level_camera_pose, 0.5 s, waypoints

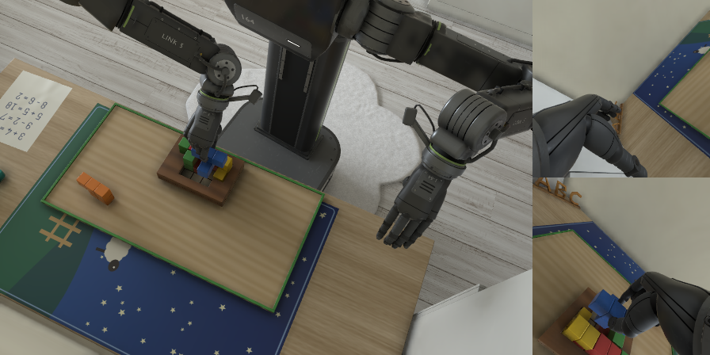R -63 869 486, 0 100 -2, -40 -1 -92, 12, tips 12 23 104, 13 56 105, 6 38 53, -9 35 47, -18 35 43. L 270 697 283, 0 100 0, 53 0 85, 81, tips 13 10 103, 18 -89 104, 3 -90 105, -11 -90 102, -24 -88 86. Base. Camera 1006, 6 90 44, 100 -7 0
R484717371500600498460499408012t500500500i500500500m500500500r500500500l500500500 L567674321500600500553500585081t500500500i500500500m500500500r500500500l500500500 B500500500

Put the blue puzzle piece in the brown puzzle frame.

R484718372499600499459499409000t501509498i501492498l501499501
